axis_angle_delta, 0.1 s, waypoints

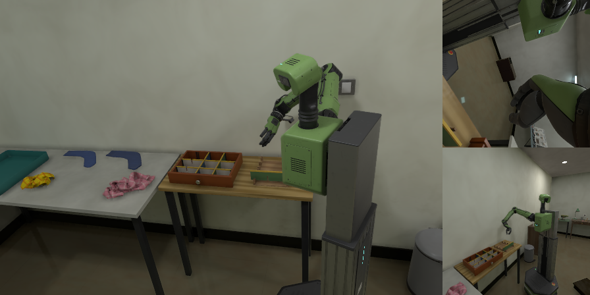R 423 -283 259, 47 46 -75, -50 84 20, 14, tips 15 32 124, 24 61 125, 6 61 125, -10 40 66. Base. Camera -392 971 1068, 58 -66 -48, -79 -60 -12

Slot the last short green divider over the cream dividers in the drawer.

position: 0.0 0.1 0.0; rotation: 0.58 -0.02 -0.82 0.4; gripper: 1.4; thumb: -0.1 0.1 0.0; middle: 0.0 -0.1 0.0; ring: 0.0 0.0 0.0
base: 0.0 0.0 -4.6
